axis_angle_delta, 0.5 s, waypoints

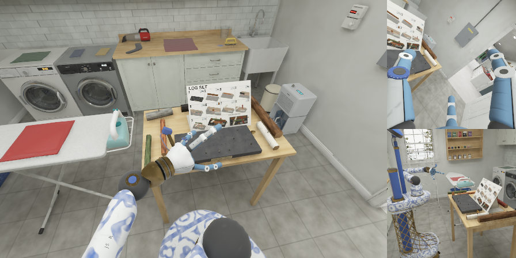R 303 -94 376, 19 -98 -7, -95 -20 23, 142, tips 0 -82 147, 71 41 147, -71 41 147. Base. Head -28 44. Camera 11 116 776, 64 -34 -69, -47 -88 0

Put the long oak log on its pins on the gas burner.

position: 0.1 -0.2 0.0; rotation: 0.90 0.42 -0.08 0.1
base: 4.8 -8.7 -5.0
